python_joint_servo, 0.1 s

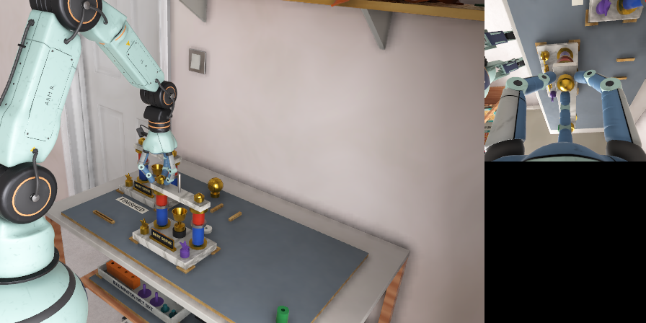R joints -6 12 118 -1 41 41, 396 39 201, 1 0 -100, 83 -56 1, 34, tips 0 -25 146, 22 12 147, -22 13 147. Torso joints 278. Base. Camera -352 -782 754, 74 53 -41, 60 -80 6
arm.servo_j([-0.098, 0.209, 2.067, -0.020, 0.723, 0.707])
arm.gripper.move(0.034)
arm.move_thumb(0.000, -0.025, 0.146)
arm.move_index(0.022, 0.012, 0.147)
arm.move_middle(-0.022, 0.013, 0.147)
torso.move(0.278)
base.move(0.000, 0.000, 0.000)

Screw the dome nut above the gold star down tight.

arm.servo_j([-0.099, 0.211, 2.063, -0.026, 0.730, 0.252])
arm.move_middle(-0.021, 0.012, 0.147)
